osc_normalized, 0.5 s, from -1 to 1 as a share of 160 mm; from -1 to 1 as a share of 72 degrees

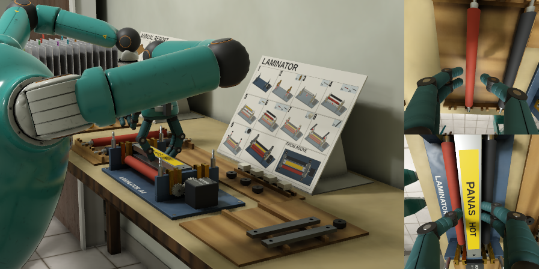R 410 17 874, 0 -1 -100, 100 0 0, 29, tips 0 -23 145, 12 23 146, -12 23 146. L 482 361 874, 0 0 -100, -1 -100 0, 31, tips 0 25 146, 12 -23 146, -12 -23 147. Base. Camera -274 -1378 1308, 48 84 -24, 87 -50 0

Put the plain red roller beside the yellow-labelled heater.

[0.002, -0.001, -0.067, 0.000, 0.000, 0.000, 0.78, 0.000, 0.000, 0.000, 0.000, 0.000, 0.000, 0.000, 0.000, 0.000, 0.000, 0.000, 0.000, 0.000, 0.000, 0.000, 0.52, 0.000, 0.000, 0.000, 0.000, 0.000, 0.000, 0.000, 0.000, 0.000, 0.000, 0.000, 0.000]
